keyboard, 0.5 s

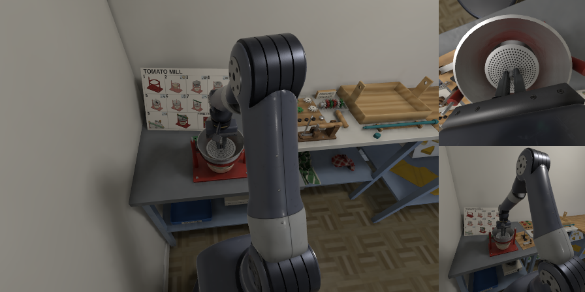R 7 630 514, 0 100 0, -99 0 -11, 11. Base. Head -12 51. Camera 777, 0 78 63, 100 0 0

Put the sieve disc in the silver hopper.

> f21 s1 x11
